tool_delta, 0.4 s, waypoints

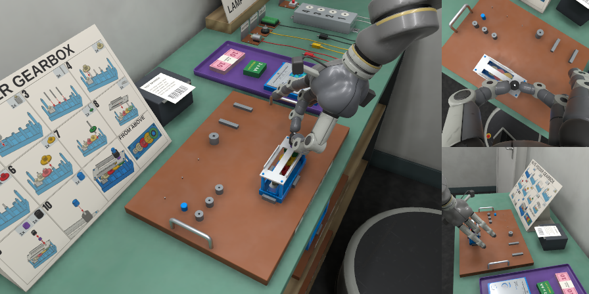R 119 517 555, -50 87 3, 3 -2 100, 15, tips 0 -21 158, 30 109 169, 0 17 161, -30 109 168. Camera 624, -3 70 71, 100 5 0

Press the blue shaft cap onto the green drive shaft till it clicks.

R502500498500500501504t500499500i500513491m500503500r500511492
